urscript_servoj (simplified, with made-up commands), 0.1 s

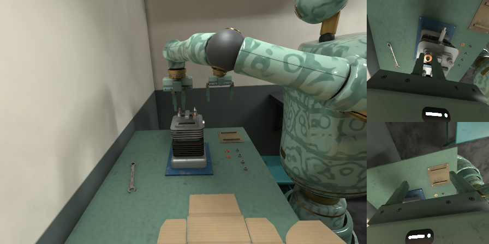R joints 122 68 -106 126 -115 109 -77, 398 -296 181, 0 0 -100, -99 -16 0, 104. L joints 119 -3 -106 58 -97 104 -56, 551 -37 219, 0 0 -100, -99 -15 0, 20. Torso joints 282. Base. Camera 380 678 458, 20 -90 -38, -98 -19 -6
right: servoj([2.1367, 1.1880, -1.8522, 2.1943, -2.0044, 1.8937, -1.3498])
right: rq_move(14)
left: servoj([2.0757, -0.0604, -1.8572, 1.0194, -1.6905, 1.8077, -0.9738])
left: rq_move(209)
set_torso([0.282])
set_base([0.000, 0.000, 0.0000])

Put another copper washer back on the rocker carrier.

right: servoj([2.1366, 1.1873, -1.8522, 2.1932, -2.0042, 1.8939, -1.3504])
left: servoj([2.0719, -0.0599, -1.8578, 1.0217, -1.6916, 1.8038, -0.9711])
left: rq_move(255)
set_base([0.000, 0.000, 0.0002])
